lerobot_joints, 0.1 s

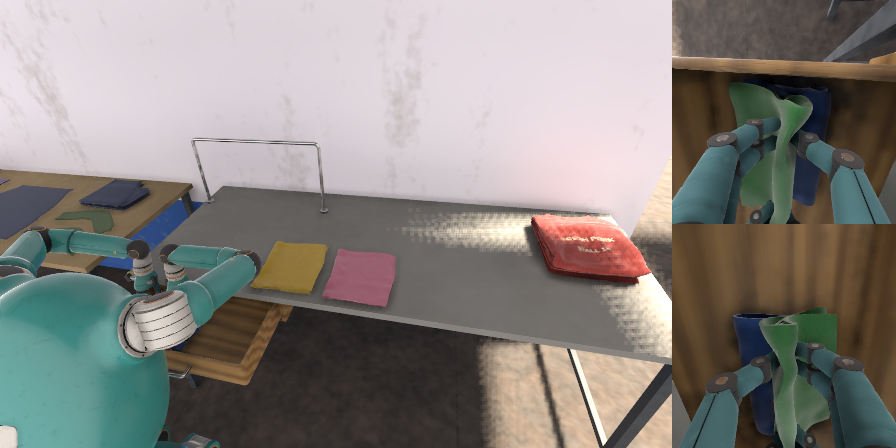R joints 91 26 -75 96 81 -87 -91, 374 47 754, -16 0 -99, -99 0 16, 7, tips 0 -10 145, 12 13 146, -12 14 147. L joints 84 64 -77 118 -96 80 73, 373 180 755, -17 1 -98, 98 1 -17, 6, tips 0 12 145, 12 -11 147, -12 -11 147. Torso joints 415. Base. Camera -326 -751 1683, 80 24 -55, 25 -97 -6
{"right_j1.pos": 91.4, "right_j2.pos": 25.6, "right_j3.pos": -75.4, "right_j4.pos": 95.9, "right_j5.pos": 80.7, "right_j6.pos": -86.8, "right_j7.pos": -91.5, "right_grip.pos": 5, "right_thumb_x.pos": 0.0, "right_thumb_y.pos": -10.4, "right_thumb_z.pos": 144.8, "right_index_x.pos": 11.5, "right_index_y.pos": 13.4, "right_index_z.pos": 146.2, "right_middle_x.pos": -11.5, "right_middle_y.pos": 13.9, "right_middle_z.pos": 146.8, "left_j1.pos": 83.6, "left_j2.pos": 64.0, "left_j3.pos": -76.9, "left_j4.pos": 118.5, "left_j5.pos": -96.3, "left_j6.pos": 79.8, "left_j7.pos": 73.5, "left_grip.pos": 5, "left_thumb_x.pos": 0.0, "left_thumb_y.pos": 12.2, "left_thumb_z.pos": 145.2, "left_index_x.pos": 11.5, "left_index_y.pos": -11.3, "left_index_z.pos": 146.6, "left_middle_x.pos": -11.5, "left_middle_y.pos": -11.1, "left_middle_z.pos": 147.0, "t1.pos": 415.3, "forward.pos": 0.0, "left.pos": 0.0, "turn_left.pos": 0.0}

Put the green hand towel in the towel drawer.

{"right_j1.pos": 91.6, "right_j2.pos": 25.8, "right_j3.pos": -76.4, "right_j4.pos": 96.8, "right_j5.pos": 77.7, "right_j6.pos": -86.0, "right_j7.pos": -90.3, "right_grip.pos": 0, "right_thumb_x.pos": 0.0, "right_thumb_y.pos": 1.4, "right_thumb_z.pos": 139.5, "right_index_x.pos": 11.5, "right_index_y.pos": 5.9, "right_index_z.pos": 143.3, "right_middle_x.pos": -11.5, "right_middle_y.pos": 3.4, "right_middle_z.pos": 142.6, "left_j1.pos": 83.4, "left_j2.pos": 63.9, "left_j3.pos": -77.3, "left_j4.pos": 119.1, "left_j5.pos": -99.6, "left_j6.pos": 78.9, "left_j7.pos": 74.7, "left_grip.pos": 0, "left_thumb_x.pos": 0.0, "left_thumb_y.pos": -0.5, "left_thumb_z.pos": 139.7, "left_index_x.pos": 11.5, "left_index_y.pos": -2.0, "left_index_z.pos": 143.2, "left_middle_x.pos": -11.5, "left_middle_y.pos": 0.1, "left_middle_z.pos": 142.8, "t1.pos": 415.3, "forward.pos": 0.0, "left.pos": 0.2, "turn_left.pos": 0.0}
